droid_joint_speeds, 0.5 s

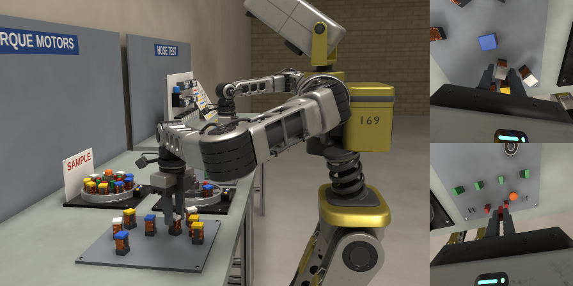R joints 100 78 -104 118 -90 86 38, 362 -343 99, 0 -1 -100, 3 -100 1, 9. L joints 71 56 -81 114 -102 88 -145, 396 225 44, 0 0 -100, -39 -92 0, 32. Torso joints 436. Base. Camera 116 1102 422, 19 -96 -21, -98 -19 -2

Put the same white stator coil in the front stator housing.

[0.01, -0.72, 0.08, 0.02, 0.12, -0.02, 0.72, 1.00, 0.00, 0.00, 0.00, -0.01, 0.00, 0.00, -0.01, 1.00, -0.003, 0.000, 0.000, 0.000]
